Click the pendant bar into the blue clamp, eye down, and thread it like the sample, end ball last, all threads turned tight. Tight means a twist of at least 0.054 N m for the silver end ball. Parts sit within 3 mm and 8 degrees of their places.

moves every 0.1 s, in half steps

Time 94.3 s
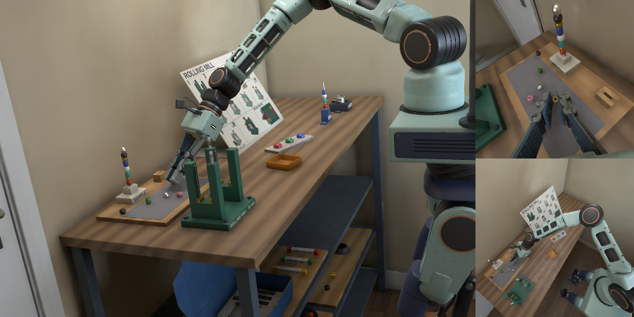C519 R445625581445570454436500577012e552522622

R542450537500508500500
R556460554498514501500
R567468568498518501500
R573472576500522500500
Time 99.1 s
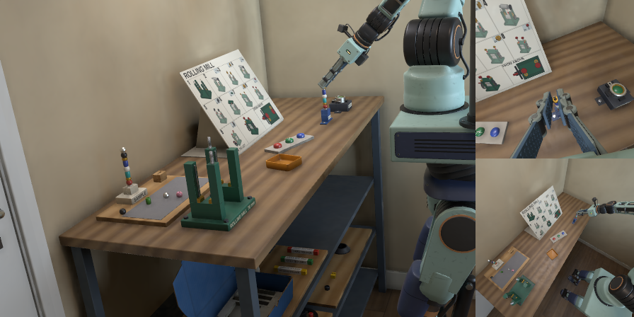C519 R562605710440570539555500584012e637504619

R500504500
hold
hold
R500500500500500500513
hold
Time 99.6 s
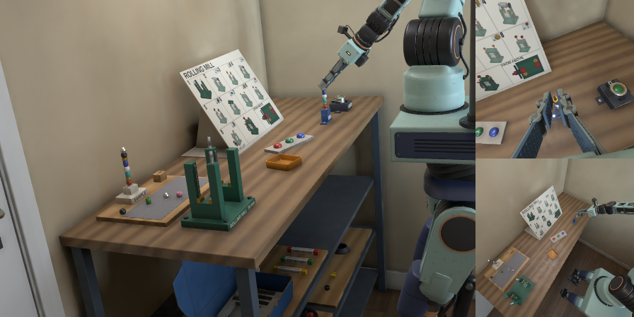C519 R562606710440570539555500584013e637504619

hold
hold
R503498498
R520486487
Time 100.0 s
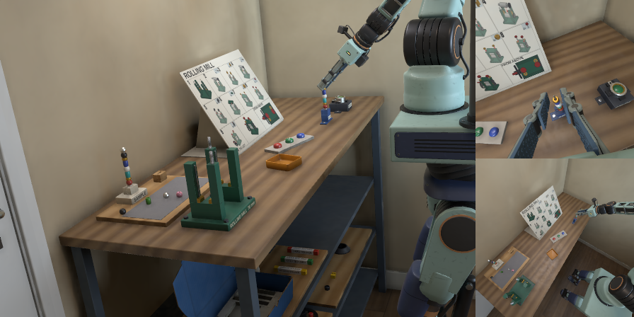C519 R563605709440570539555500584025e637504619

R535474474
R542466462500498500500
R531468453500494500500
R490480442500484500500e514482471
